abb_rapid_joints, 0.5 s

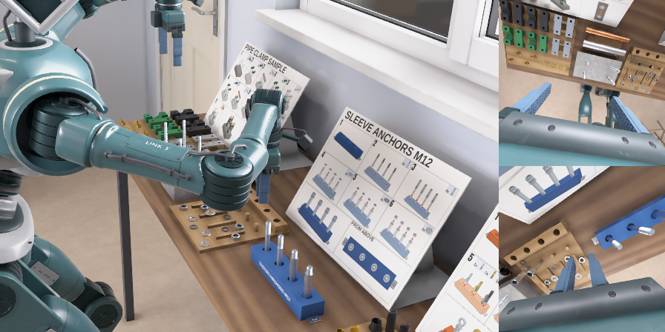R joints 77 42 -75 99 -98 98 -109, 470 -189 888, -1 0 -100, -27 -96 1, 24. L joints 115 55 -87 106 -69 108 -125, 402 253 1089, 0 0 -100, 0 -100 0, 110. Torso joints 336. Base. Camera -84 -1330 1547, 38 82 -42, 92 -40 4
T_ROB_R: MoveAbsJ [77.0,42.1,-75.4,99.4,-98.0,97.8,-109.0], vmax, fine, tool0;
T_ROB_R: g_MoveTo 24.5;
T_ROB_L: MoveAbsJ [115.5,55.4,-87.1,106.3,-68.6,108.4,-125.1], vmax, fine, tool0;
T_ROB_L: g_MoveTo 110.0;
Set_torso [336.3];
Set_base [0.0,0.0,0.0];

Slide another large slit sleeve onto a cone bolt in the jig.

T_ROB_R: MoveAbsJ [77.7,22.9,-80.0,89.4,-100.9,95.3,-99.6], vmax, fine, tool0;
T_ROB_L: MoveAbsJ [115.6,55.4,-87.0,106.2,-68.5,108.4,-125.1], vmax, fine, tool0;
Set_base [-0.1,-0.2,0.0];
